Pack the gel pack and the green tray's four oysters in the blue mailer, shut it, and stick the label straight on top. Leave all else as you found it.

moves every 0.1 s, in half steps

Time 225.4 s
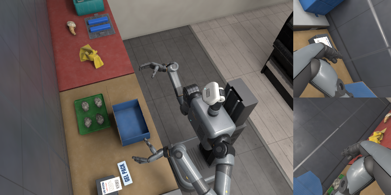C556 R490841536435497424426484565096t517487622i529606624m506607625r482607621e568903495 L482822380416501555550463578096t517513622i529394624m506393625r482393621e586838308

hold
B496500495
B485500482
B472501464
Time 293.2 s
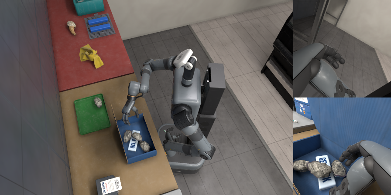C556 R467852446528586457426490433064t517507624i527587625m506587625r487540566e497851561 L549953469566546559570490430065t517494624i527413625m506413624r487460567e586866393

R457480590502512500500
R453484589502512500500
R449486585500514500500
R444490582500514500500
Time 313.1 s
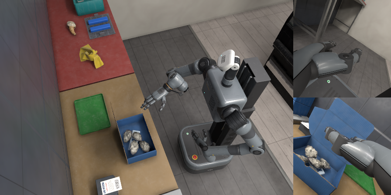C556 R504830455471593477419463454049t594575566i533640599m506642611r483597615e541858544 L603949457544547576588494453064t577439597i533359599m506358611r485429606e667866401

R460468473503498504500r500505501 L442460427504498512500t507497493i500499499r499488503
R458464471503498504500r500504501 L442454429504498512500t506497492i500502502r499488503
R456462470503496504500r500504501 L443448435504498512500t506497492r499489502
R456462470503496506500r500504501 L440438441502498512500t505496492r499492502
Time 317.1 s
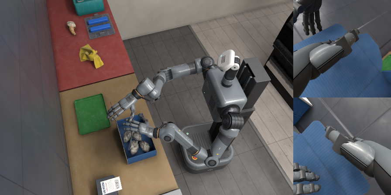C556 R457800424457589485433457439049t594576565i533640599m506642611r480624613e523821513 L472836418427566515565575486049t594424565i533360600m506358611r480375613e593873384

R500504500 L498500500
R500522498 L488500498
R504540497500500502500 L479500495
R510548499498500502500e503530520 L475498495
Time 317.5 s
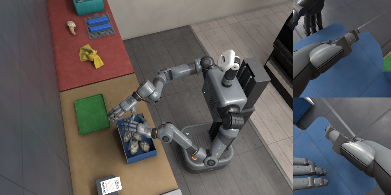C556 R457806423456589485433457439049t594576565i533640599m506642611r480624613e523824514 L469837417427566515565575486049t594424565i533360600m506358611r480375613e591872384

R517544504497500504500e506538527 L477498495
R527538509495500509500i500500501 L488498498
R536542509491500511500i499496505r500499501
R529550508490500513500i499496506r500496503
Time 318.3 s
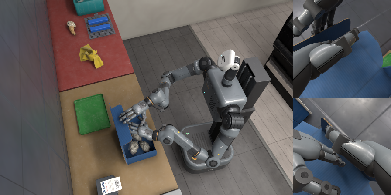C556 R469822426441575472444436447047t594576565i533637604m506642612r480623615e531847527 L472840414427567515565574487049t594424565i533360600m506358611r480373612e594873383

R519556508505500495500i500499500m500500499r501495503 L566540451r500502501
R519546510510500487500i501505495r500496501 L566534437499502494500
R517538510515500478500i501505495r500501498 L558526422501504490500
R511530509520502471500i501505495r500501498 L543516410502506488500
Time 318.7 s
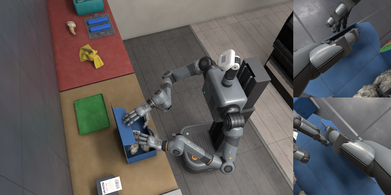C556 R474830428448582478439446443047t594576565i532636604m506643611r480630610e533850529 L486847398431570517569571485049t594424565i533360600m506358611r480375613e613870372

R507518507524502469500i501505495r500497501 L532504403502506488500
R511498507524500467500m500498502r501490505 L523498398502506488500
R519476510524500467500i500503497m500495505r501488507 L517498397500506488500
R532454512524500469500m500492507e471436465 L513498397501504490500e531394445
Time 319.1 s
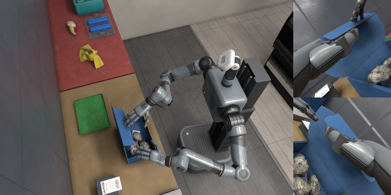C556 R479828431467594493429470436050t594576565i533641599m506643611r480622614e528842524 L491847376438576520574565483049t594424565i533360600m506358611r480375613e625848354

R545434516519500473500m500491507r501493504 L509500398501504490500e515410462
R552424527505500489500m500492505 L495498398500504488500e489440475
R550432540495498505500i500499500m500496502 L481496400502504486500
R515468567491496505500m500503497 L456496411501508480500
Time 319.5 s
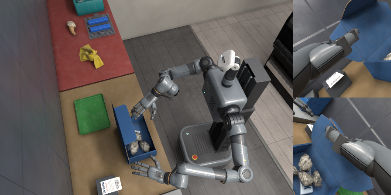C556 R489813438471596494429475434046t594576565i533640599m506636616r481617616e525834522 L489847353446581523579558481049t594424565i533360600m506358611r480375613e622836349

R477508588492492497500i500499501m500506495 L434498428499510476500
R452530593493492493500m500506496 L419500452498512472500
R445536590493492495500 L414504477498512468500
R445534586493492495500 L421502514498510470500
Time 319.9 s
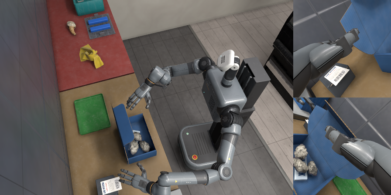C556 R479820458475596487432474431049t594576565i533640600m506642611r481617616e530843537 L472848345468591526588539472049t594424565i533360600m506358611r480375613e594831351

R443534584495492495500 L433502545499506476500
R438532583495492495500 L454502550498502486500
R434532577493494495500 L473502544497500494500
R429532572493494495500 L489502524
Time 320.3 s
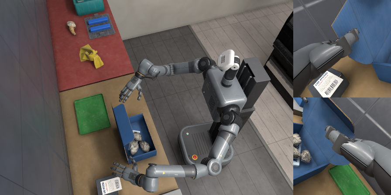C556 R465827475480596482435473429049t594576565i533640600m506642611r481617616e535848548 L464848355477594526590530469049t594424565i533360600m506358611r480375613e579828356

R426534568493492495500 L497502508500500500500
R421538559493490495500 L500502500
R415540545493490495500
R409544526491490493500
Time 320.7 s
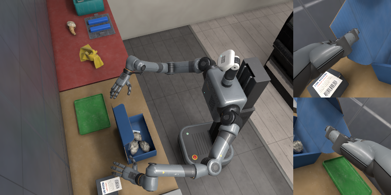C556 R447836487487596475440472425049t594576565i533640600m506642611r481617616e535846550 L464848355477594526590530470049t594424565i533360600m506358611r480375613e579828356

R409546502489488493500
R411546471489488493500
R421542448491490493500
R442534427493492495500
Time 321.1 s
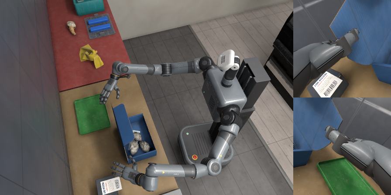C556 R429845480496594467445470422049t594576565i533640600m506642611r481617616e526835537 L464848355477594526590530470049t594424565i533360600m506358611r480375613e579828356

R465524418496494497500
R486512427
R503504445
R506500471
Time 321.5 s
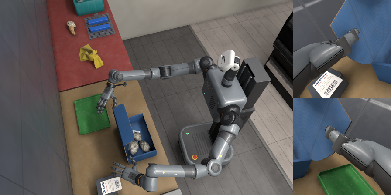C556 R427848466498594465446470422049t594576565i533640600m506642611r481617616e523827525 L464848354477594526590530470049t594424565i533360600m506358611r480375613e579828356

R501500492500500500500
hold
hold
R505498479500496502500 L490500519500504502500
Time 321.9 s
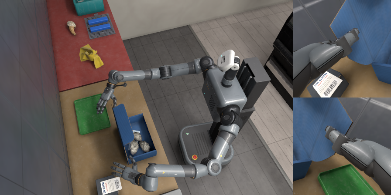C556 R427848465498594465446469421049t594576565i533640600m506642611r481617616e523827524 L463848355477594526590530469049t594424565i533360600m506358611r480375613e579828356

R509498460501494504500 L481500537498506502500
R507500461500502502500 L480500533498498502500
R506500471498514500500 L487500524500486502500
R510498487498524500500 L502500514500474502500
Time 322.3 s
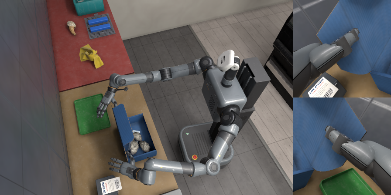C556 R428848457495594465443468424049t594576565i533640600m506642611r481617616e524830522 L460848362475594525591531474049t594424565i533360600m506358611r480375613e578829357

R514498500500532502500 L513500508500468500500
R517500508500536500500 L521498505500464500500e551498475
R521502509498536500500t499500500 L521500505500464502500e549496477
R523502507500536500500t498500500 L521500507500464502500t499500500
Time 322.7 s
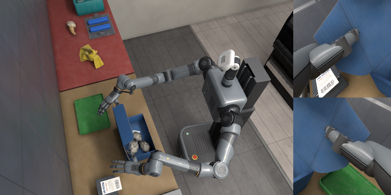C556 R432848459485593467425468443050t595575565i533640600m506642611r481617616e529843528 L464848362468593517595532499050t595425565i533360600m506358611r480375613e589830352

R521502505500536500500t497501500 L521500509502464500500t498500500
R521502503500536500500t495502501 L520500512502464500500t497500500
R524502501500534500500t494504501 L520500515500466500500
R532502496500528498500t492506502 L521500521500472500500t495497500
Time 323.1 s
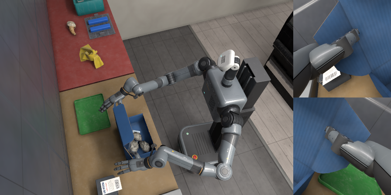C556 R437848460477593471413467464050t593574565i533640600m506642611r481617616e534852529 L468848365465593510592532524050t593426565i533360600m506358611r480375613e594832351

R537502489502522498500t492507502 L522500531500480500500t494495500
R542502478502510500500t495506501 L522500544498492500500t499498500
R545500472502498500500t502501500 L520500548500502500500t503500500
R540492485497496494500t506497499 L523490533506502497500t504502500
